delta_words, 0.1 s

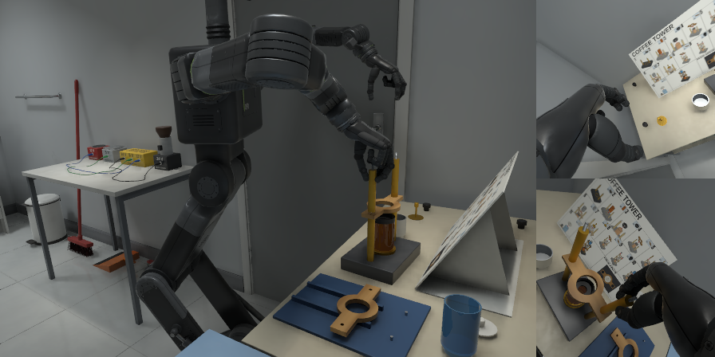R 237 245 868, 0 100 1, 98 0 -19, 9, tips 15 34 125, 25 57 126, 6 59 126, -10 41 57, -22 42 51. L 381 87 1271, 0 100 0, -86 0 51, 70, tips 15 -4 124, 24 -89 126, 6 -90 126, -10 -40 66, -22 -39 59. Base. Camera 503, -1 27 96, 100 5 0

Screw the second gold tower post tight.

R right 1 up 1 cw 30 close 9t502513496i498493498m500492497r500500500l500500500 L away 1 open 1t500500500i500500500m500500500r500500499l500500500 B500500500
